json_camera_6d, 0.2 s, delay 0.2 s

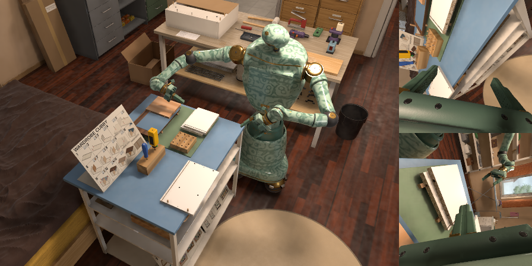R -111 -203 2264, 83 56 -7, 30 -55 -78, 0. L 292 -11 2070, -70 48 53, 71 56 43, 110. Base. Camera 1562, 0 -72 -69
{"right": {"position": [-0.111, -0.203, 2.264], "rotation": [0.476, -0.618, 0.626, 0.305, -0.552, -0.776], "gripper": 0.000}, "left": {"position": [0.292, -0.011, 2.070], "rotation": [0.092, -0.677, 0.730, 0.710, 0.559, 0.428], "gripper": 0.110}, "base": [0.000, 0.000, 0.000]}

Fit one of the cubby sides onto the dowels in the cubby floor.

{"right": {"position": [-0.111, -0.203, 2.264], "rotation": [0.476, -0.616, 0.627, 0.305, -0.553, -0.775], "gripper": 0.000}, "left": {"position": [0.207, -0.077, 2.145], "rotation": [0.299, -0.652, 0.697, 0.546, 0.716, 0.435], "gripper": 0.110}, "base": [0.000, 0.000, 0.000]}
